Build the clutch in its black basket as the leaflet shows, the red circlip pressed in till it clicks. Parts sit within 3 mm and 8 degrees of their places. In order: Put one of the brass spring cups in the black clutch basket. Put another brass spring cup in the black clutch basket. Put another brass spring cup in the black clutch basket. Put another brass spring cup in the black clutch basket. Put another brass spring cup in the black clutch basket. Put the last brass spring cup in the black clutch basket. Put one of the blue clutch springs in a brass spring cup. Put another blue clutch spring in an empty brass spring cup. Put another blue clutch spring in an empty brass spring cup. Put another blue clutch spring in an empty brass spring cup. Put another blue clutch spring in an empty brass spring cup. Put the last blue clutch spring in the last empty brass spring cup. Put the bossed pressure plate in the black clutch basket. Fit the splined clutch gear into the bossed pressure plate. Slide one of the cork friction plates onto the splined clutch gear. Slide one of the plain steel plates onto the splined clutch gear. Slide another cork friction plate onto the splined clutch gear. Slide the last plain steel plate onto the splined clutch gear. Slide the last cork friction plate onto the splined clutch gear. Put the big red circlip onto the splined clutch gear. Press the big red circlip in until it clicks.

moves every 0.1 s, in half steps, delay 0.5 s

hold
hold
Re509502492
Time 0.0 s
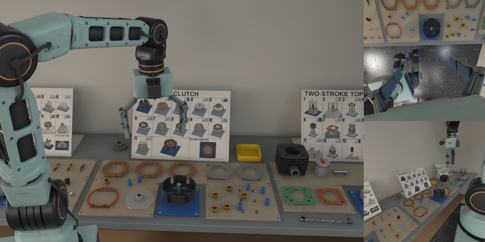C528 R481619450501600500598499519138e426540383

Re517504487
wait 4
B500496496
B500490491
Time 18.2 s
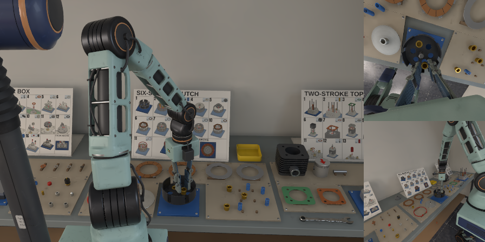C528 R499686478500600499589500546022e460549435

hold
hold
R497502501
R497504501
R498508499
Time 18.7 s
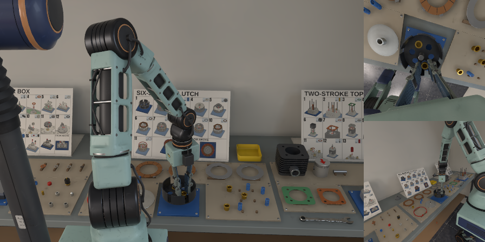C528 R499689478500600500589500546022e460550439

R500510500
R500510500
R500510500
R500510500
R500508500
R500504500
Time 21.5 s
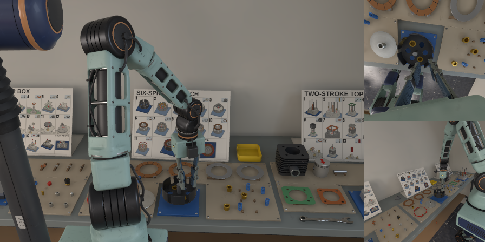C528 R505681477499600500596501528027e460548434

R559546490499546497500e530544556
R535564495501528498500
R517558498501514498500
R505536499
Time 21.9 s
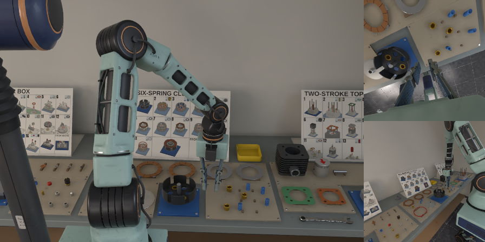C528 R527682473499600500595501468027e467554445

R498516499
hold
hold
hold
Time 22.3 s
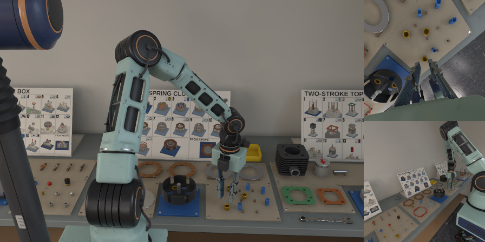C528 R536693471500600500584500446027e474563455

hold
R500508500500500500506
R500516500
R500520500
R500518500
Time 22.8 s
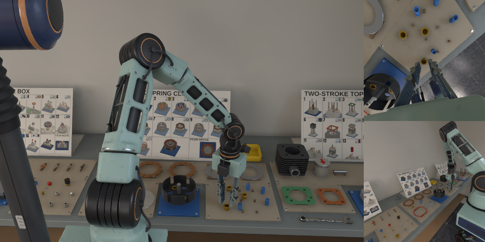C528 R536695471500600500584500446027e475563456

R499512502
hold
hold
hold
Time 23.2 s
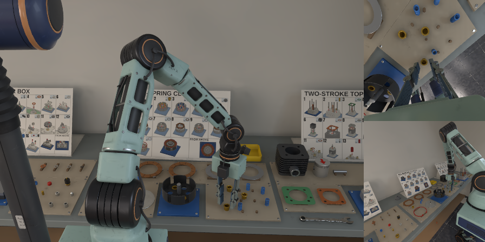C528 R536697471500600500584500446033e476564456

R501500498500500500485
hold
R500500500
hold
hold
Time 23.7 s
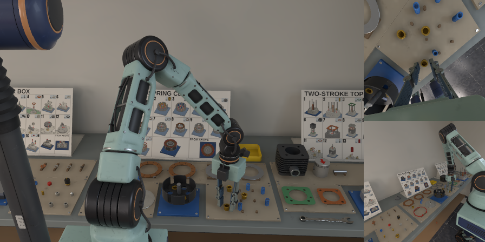C528 R536699471500600500584500446033e477566457

hold
R500492500
R499480502
R490454506
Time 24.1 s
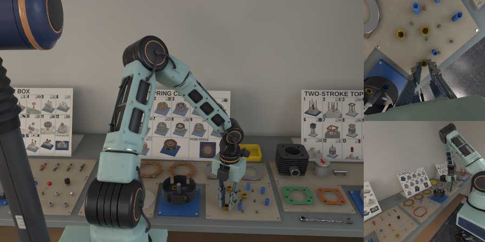C528 R536699471500600500584500446022e477566457

R477428512
R450414522e436460458
R424418535e424462456
R401440547e424470460
R392466551e434484471
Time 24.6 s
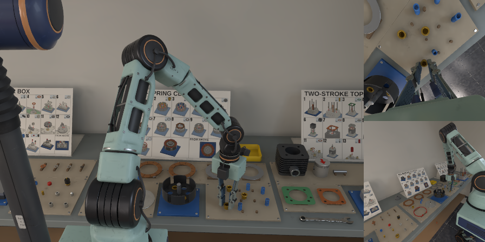C528 R536696472500600500584500446022e474563455

R395488550e444494481
R408498544499500502500e455500490
R433500533e469502494
R459502518e483502497
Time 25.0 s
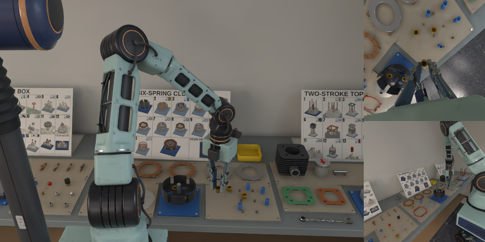C528 R526681476501600501584500446022e463556447

R482510508501500503500e495504504
R494522503
R500542500
R500558500
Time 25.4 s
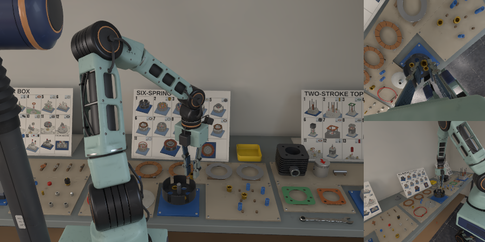C528 R503676488501600500584499446022e448554442

R502550501
R502530501
R500512500
hold
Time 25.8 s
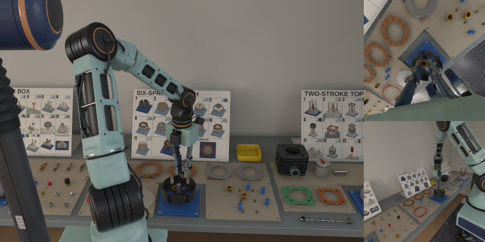C528 R499680490500600500584500446022e448556445

hold
hold
hold
hold
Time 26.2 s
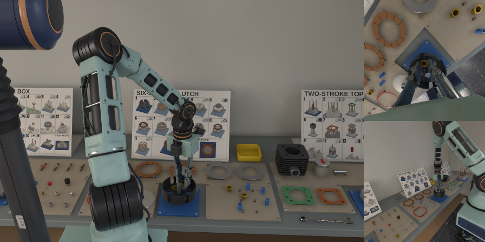C528 R500689490500600500584500446021e449559450

R501500498
R501504498
R500508500
R500510500
R502510501
R500510500
R500512500
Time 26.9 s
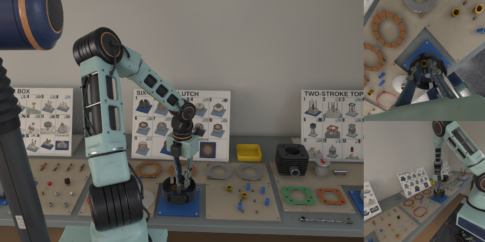C528 R499689490500600500584500446021e449559450

R500508500
R500504500
hold
hold
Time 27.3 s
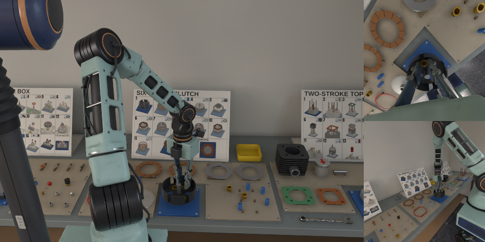C528 R500691490500600500584500446021e450560451

R500500500500500500507
hold
hold
hold
